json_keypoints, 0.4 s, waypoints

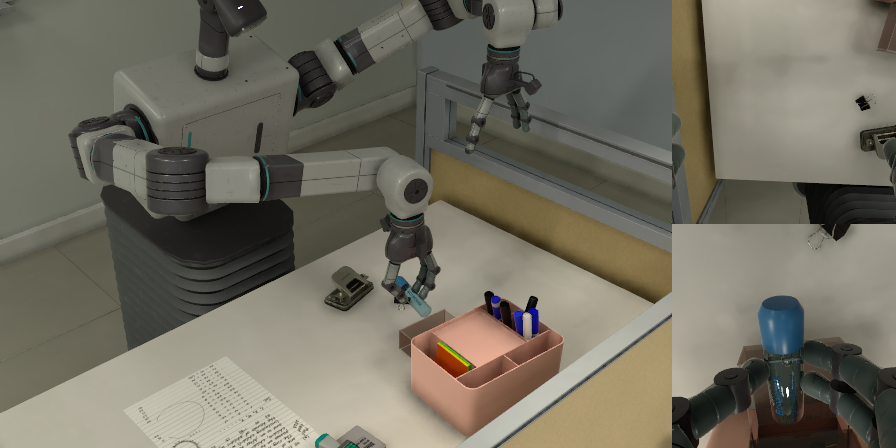R 632 64 854, 3 6 -100, 14 99 6, 19, tips 0 -18 144, 12 19 146, -12 18 146. L 596 326 1080, 0 0 -100, 0 -100 0, 126, tips 0 75 145, 12 -74 147, -12 -74 147. Camera 1560 -889 1797, -66 55 -51, 65 76 -2
{"right": {"points": [628.9, 57.3, 974.1, 629.2, 44.8, 853.2, 634.6, 83.9, 855.6], "thumb": [0.0, -18.1, 144.2], "index": [11.5, 18.6, 145.8], "middle": [-11.5, 18.4, 145.8]}, "left": {"points": [595.7, 326.6, 1200.1, 595.6, 253.4, 1080.2, 595.4, 399.5, 1080.1], "thumb": [0.0, 75.1, 145.4], "index": [11.5, -74.1, 146.5], "middle": [-11.5, -74.1, 146.5]}}

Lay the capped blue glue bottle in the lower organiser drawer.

{"right": {"points": [692.0, 58.3, 967.3, 675.5, 59.6, 847.8, 679.0, 83.9, 850.2], "thumb": [0.0, -4.9, 138.7], "index": [11.5, 7.5, 142.0], "middle": [-11.5, 7.5, 142.0]}, "left": {"points": [595.2, 326.3, 1200.3, 595.2, 253.2, 1080.3, 595.0, 399.3, 1080.3]}}
